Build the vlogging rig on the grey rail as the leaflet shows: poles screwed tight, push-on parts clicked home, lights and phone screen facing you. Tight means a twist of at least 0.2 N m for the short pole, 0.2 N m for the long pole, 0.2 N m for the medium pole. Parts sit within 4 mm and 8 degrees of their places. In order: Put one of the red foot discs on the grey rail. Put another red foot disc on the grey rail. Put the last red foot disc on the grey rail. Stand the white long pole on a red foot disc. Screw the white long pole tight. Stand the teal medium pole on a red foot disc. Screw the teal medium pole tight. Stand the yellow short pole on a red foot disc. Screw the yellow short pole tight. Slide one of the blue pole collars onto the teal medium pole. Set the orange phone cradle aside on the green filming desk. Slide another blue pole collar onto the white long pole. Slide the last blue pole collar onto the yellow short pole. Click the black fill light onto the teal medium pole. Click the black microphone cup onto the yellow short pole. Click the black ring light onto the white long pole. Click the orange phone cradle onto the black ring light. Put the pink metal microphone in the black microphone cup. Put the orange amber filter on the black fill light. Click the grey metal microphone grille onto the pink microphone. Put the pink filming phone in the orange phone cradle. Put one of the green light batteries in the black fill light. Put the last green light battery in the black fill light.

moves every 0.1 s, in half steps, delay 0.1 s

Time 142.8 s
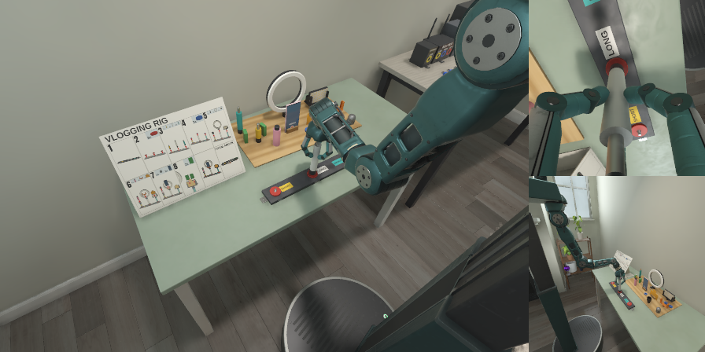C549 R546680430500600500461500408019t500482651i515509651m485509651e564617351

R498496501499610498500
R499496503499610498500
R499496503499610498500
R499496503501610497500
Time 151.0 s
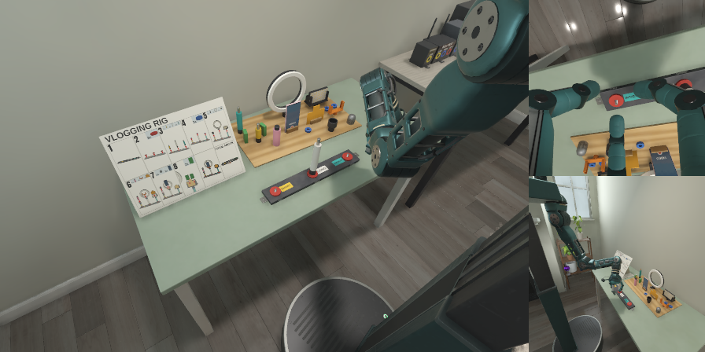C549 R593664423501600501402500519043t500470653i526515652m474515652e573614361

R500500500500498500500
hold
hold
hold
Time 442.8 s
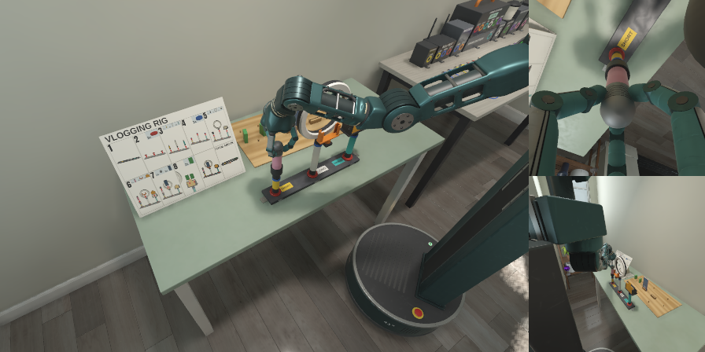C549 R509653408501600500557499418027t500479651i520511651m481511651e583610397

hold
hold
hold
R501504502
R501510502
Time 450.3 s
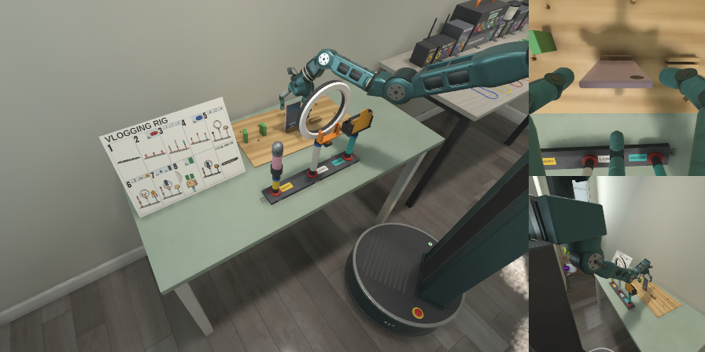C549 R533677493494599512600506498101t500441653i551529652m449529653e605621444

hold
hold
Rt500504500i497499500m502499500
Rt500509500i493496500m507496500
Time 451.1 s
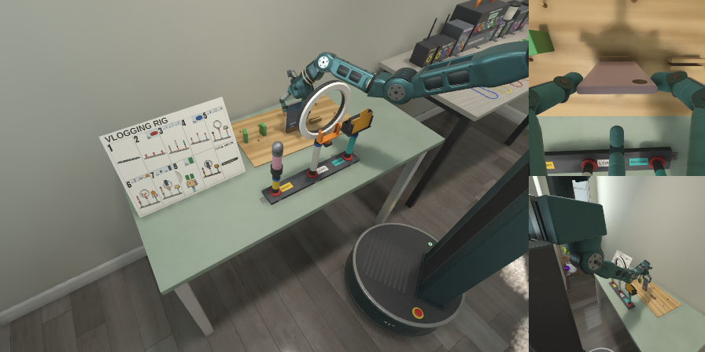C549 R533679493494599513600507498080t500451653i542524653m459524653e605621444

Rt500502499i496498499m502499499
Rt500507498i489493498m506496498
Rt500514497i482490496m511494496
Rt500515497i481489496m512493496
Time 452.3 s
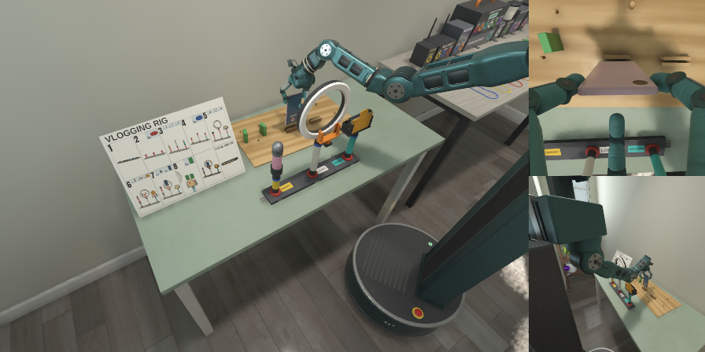C549 R532666493494599513600507498062t500454652i541524652m479512648e605620444

R500424500
R500422500
R500420500
R499422498
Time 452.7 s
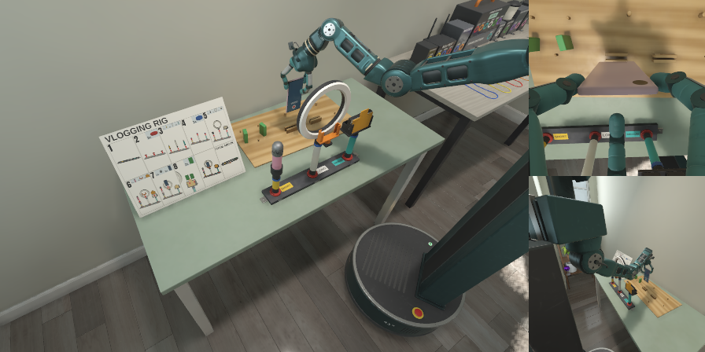C549 R532650493493599513600507499062t500454652i541524652m479512648e603616446

R501424497
R502424499
R502430499
R502442499
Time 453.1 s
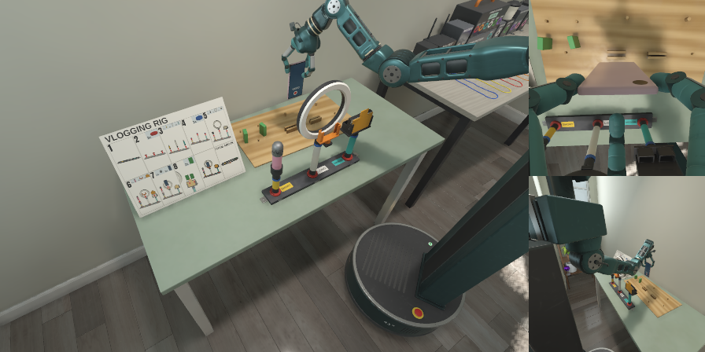C549 R532633493493599512600507499062t500454652i541524652m479512648e600609449

R502456499
R500476500
R500492500
hold
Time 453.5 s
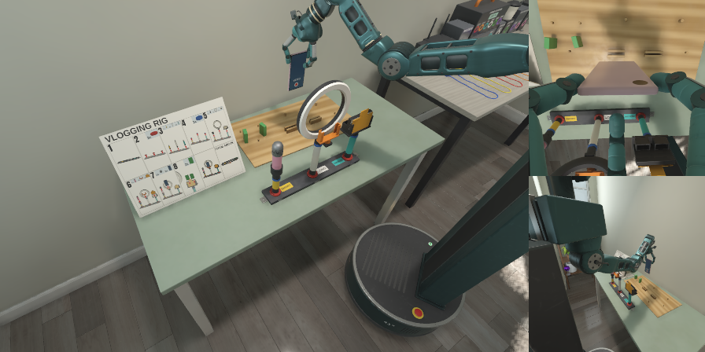C549 R533625493494599512600507499062t500454652i541524652m479512648e598604450

hold
B496500500
B485500500
B469500500
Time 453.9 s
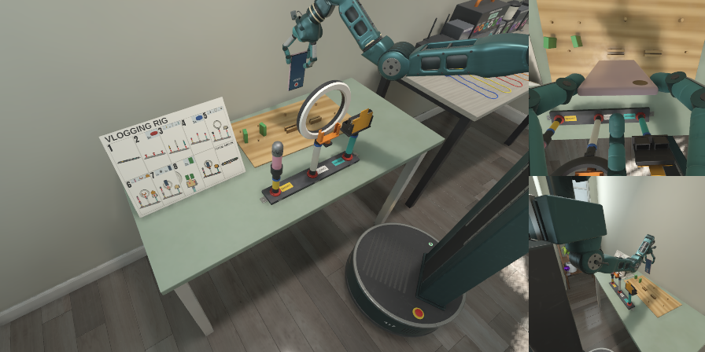C549 R533626493494599512600506499062t500454652i541524652m479512648e598604450

B456500501
B448500501
B447500501
Ri479489495 B452500501
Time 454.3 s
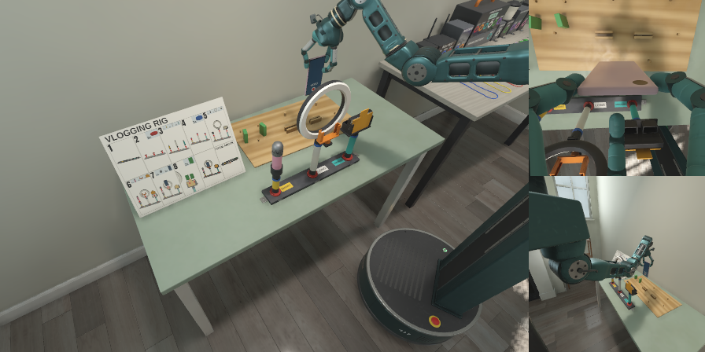C549 R552625483494599512600507499062t500454652i541524652m479512648e614604442

B463500501
Ri479489495 B478500500
Ri479489495
Ri479489495
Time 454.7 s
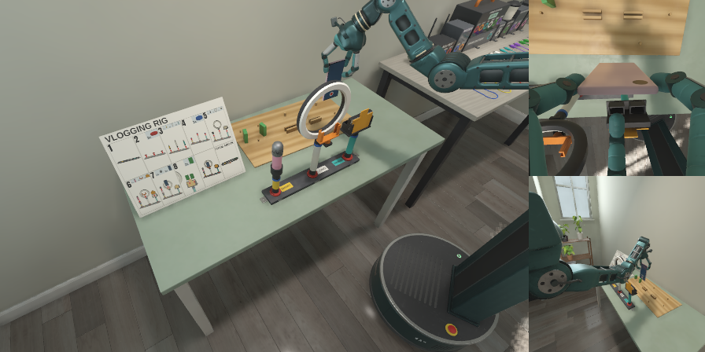C549 R564625476493599513600507499062t500454652i541524652m479512648e628604434

Ri479489495
Ri479489495
Ri479490495
Ri479490495
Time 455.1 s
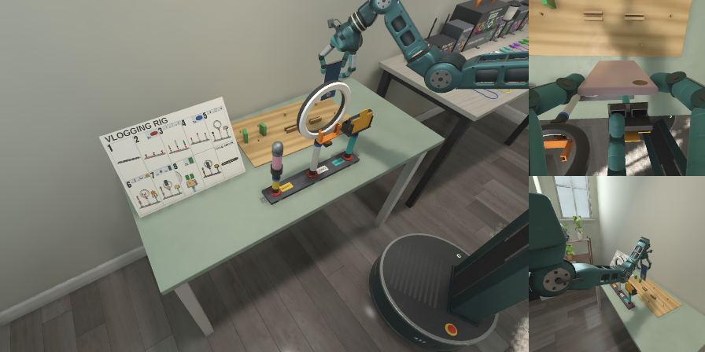C549 R562626477494599512600506499062t500454652i541524652m479512648e628604434

Ri479490495
Ri479490495
Ri479490495
Ri479490495
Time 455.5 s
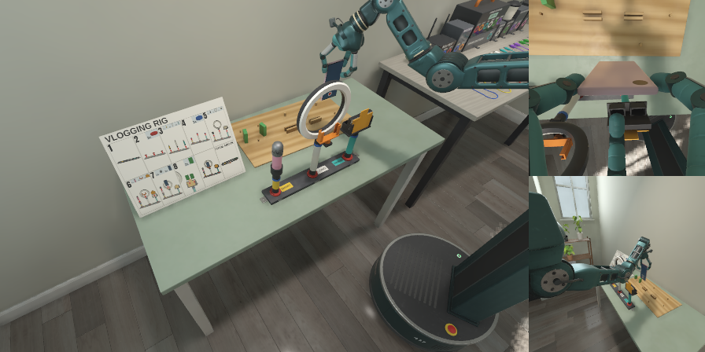C549 R563626477494599512600506499062t500454652i541524652m479512648e628604434

R500492494i479490495
R494480481503498501500i479490495
R485470467505496502500i479490495
R477462457507496502500i479490495
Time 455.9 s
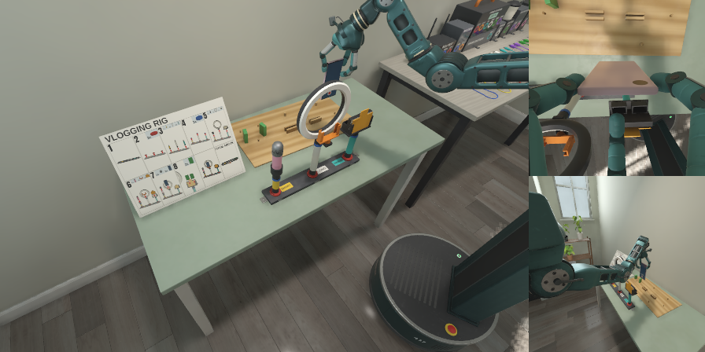C549 R562623474493599513600507500062t500454652i541524652m479512648e627604433

R474456450507494502500t500515497i479490495
R476452447507494502500i479490495
R476452447507494502500i478490495
R474450450505496502500i478490495
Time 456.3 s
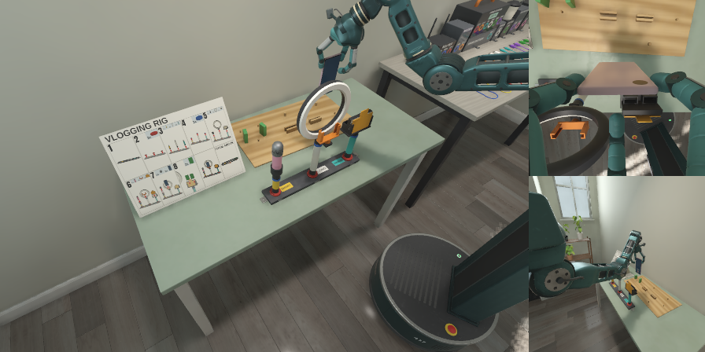C549 R556614463491598518600508504062t500453652i541524652m479512648e623602428

R474448448504496501500i478490495
R474450448504496501500i478490495
R474450450504496501500t500515498i478490495
R477448451504496499500i478490495
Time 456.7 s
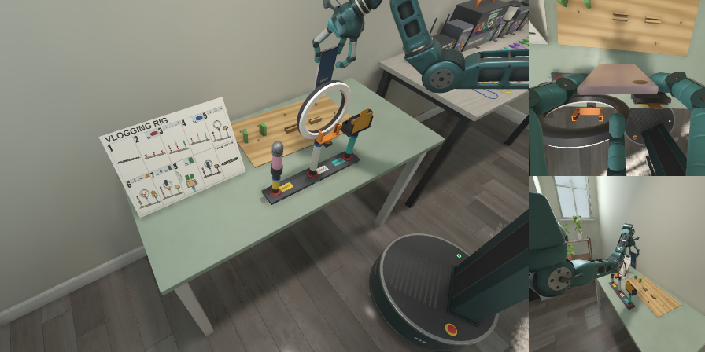C549 R550601451489597522599509508062t500453652i541524652m479512648e615594420

R477446451i478490495
R477446451502498499500i479490495
R479446450502498499500i479490495
R483444449502498499500i479490495
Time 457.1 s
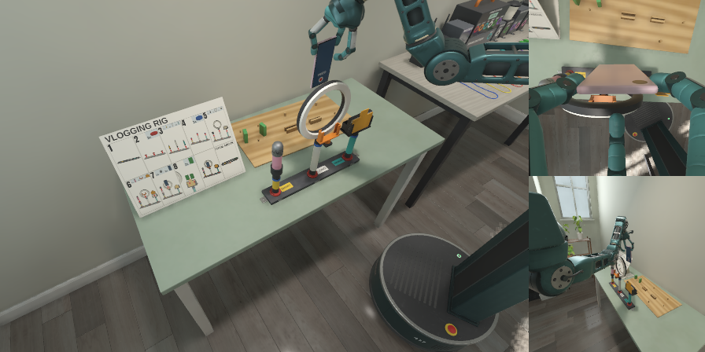C549 R545591441490597523599508510062t500453652i541524652m479512648e611587415

R485444450503498497500i479490495
R489444449503500497500i478490495
R493446448502502495500i478490495
R498450444500502494500i478490495
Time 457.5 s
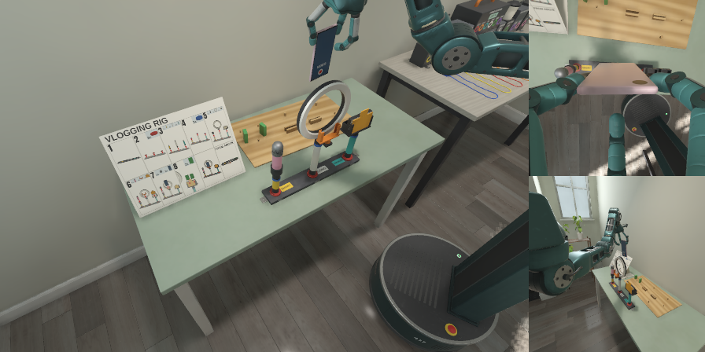C549 R542579430492597525599505510062t500453652i541524652m479512648e607575408

R505460441499502492500i479491495
R514476442497504491500i479491495
R518494447495506491500i479491495
R519514457493506492500i479491495
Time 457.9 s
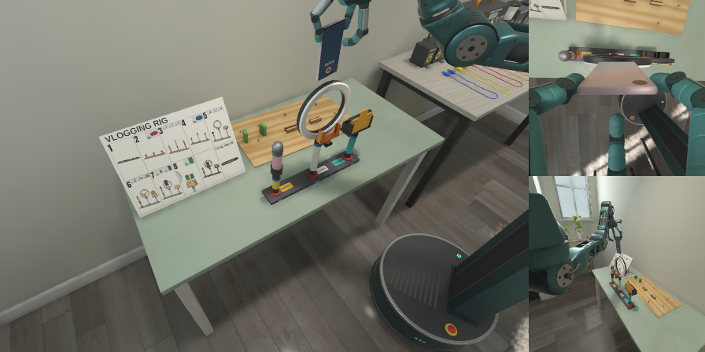C549 R544572418499597523600499508062t500453653i541524652m479512648e605566399

R520532472492504494500i479491495
R521548487491504499500i479491495
R520562497492504501500i478491495
R519570506492502503500i478491495
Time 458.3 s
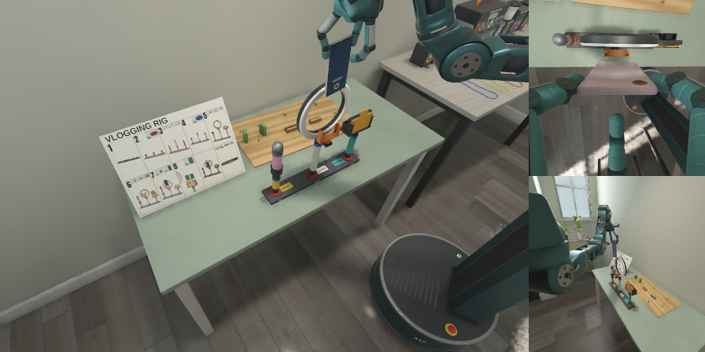C549 R548581412502598517600497504062t500453653i541524652m479512648e604573397

R519572513494500506500i479491495
R520570516494500508500i479491495
R518566517494500508500i478491495
R514562516496500506500i478491495
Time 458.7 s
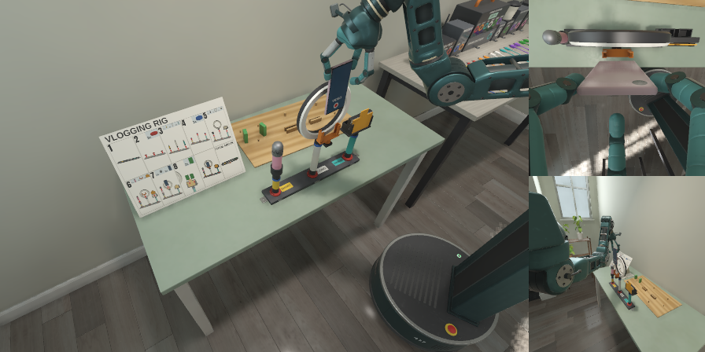C549 R552596415498599512600502504062t500453653i541524652m479512648e608592400

R509554514498500505500i478491495
R504544507i478491495
R501532504i478491495
R501514502i478491495
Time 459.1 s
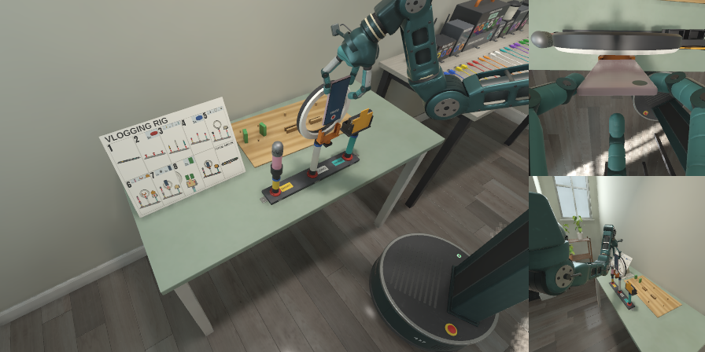C549 R554608417494599511600505504062t500453653i541524652m479512648e613604402

Ri478491495
Ri478491495
Ri478491495
R500502500i478491495
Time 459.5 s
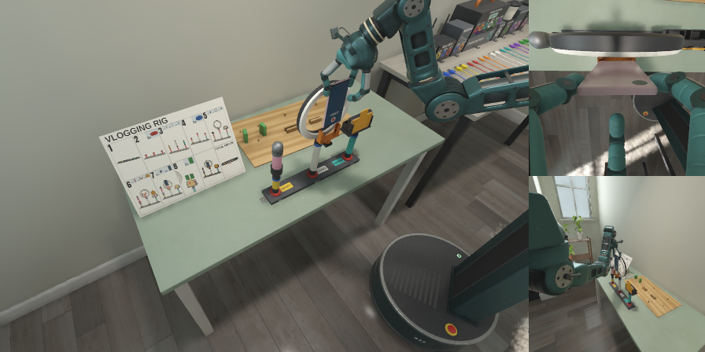C549 R554609417494599511600505504062t500453653i541524652m479512648e613605402

R500508500498500501500i478491495
R502512499i478491495
R502510499498500501500i478491495
R500510500i478491495
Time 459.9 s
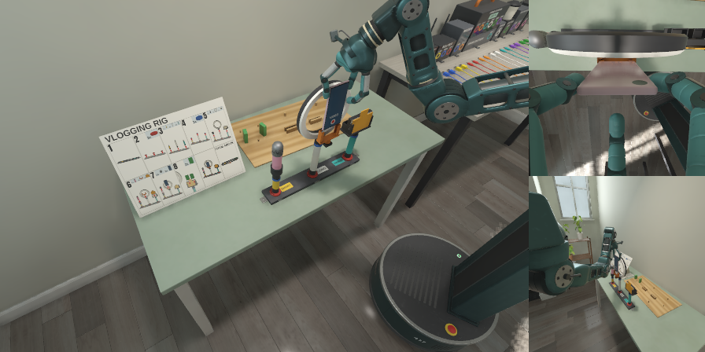C549 R554611417494599510600505504062t500453653i541524652m479512648e614606403

R500510500i478491495
R500508500i478491495
Ri478491495
Ri478491495
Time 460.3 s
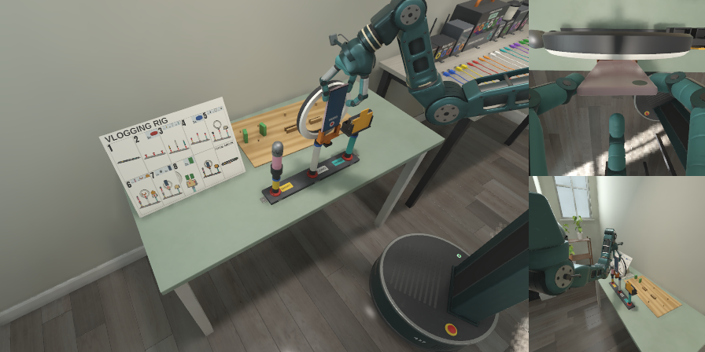C549 R554613417494599509600505504062t500453653i541524652m479512648e615608403

Ri478491495
Ri478491495
R502504499i478491495
R502516499i478491495
R500526500i478491495
R500528500i478491495
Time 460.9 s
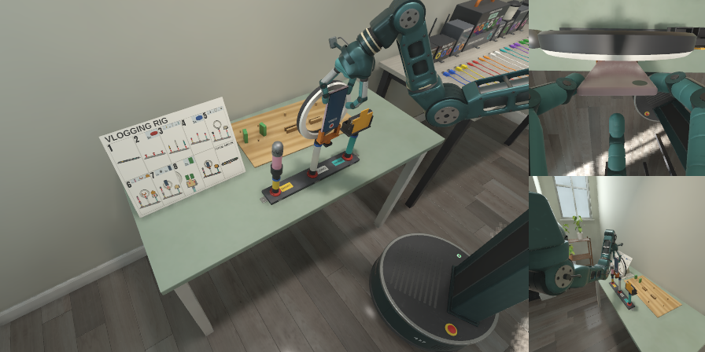C549 R554616417494599509600505504062t500453653i541524652m479512648e616609403

R500528500i478491495
R500524500i478491495
R502518499i478491495
Ri478491495
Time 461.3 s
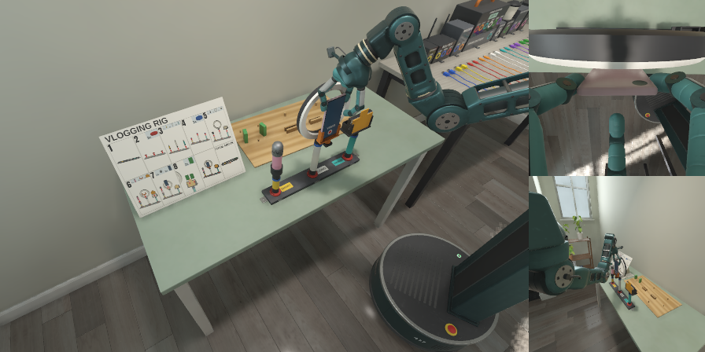C549 R554622417494599509600505504062t500453653i541524652m479512648e618614402

Ri478491495
R500500500i478491495
Ri478491495
Rt500509499i487495498
Rt500502500i498499500
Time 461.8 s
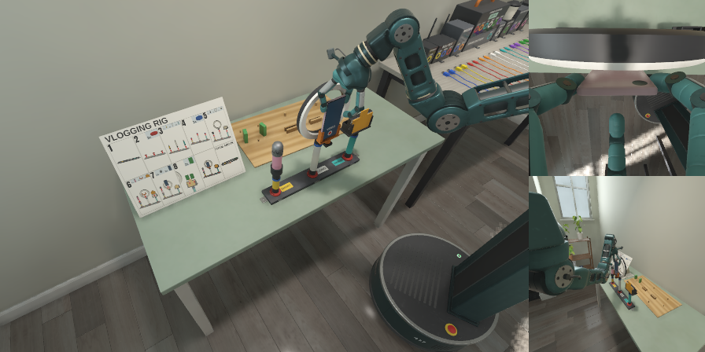C549 R554622417494599509600505504063t500452653i542524652m479512648e618614402

Rt500499500i501500500m499500500
Rt500499500i501501500m498501500
Rt500498500i501501500m497501500
Rt500498500i502501500m497502500
Rt500493500i506503500m489506502
Rt500491500i508505500m480512504
